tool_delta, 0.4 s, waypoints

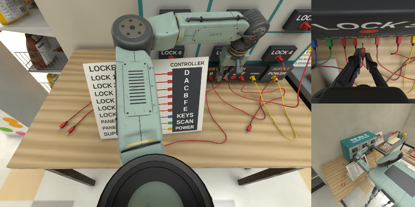R 302 446 494, 5 98 20, 100 -5 -4, 12. Base. Head 0 53. Camera 561, 0 80 60, 100 0 0

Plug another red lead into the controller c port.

R500514549507505496488
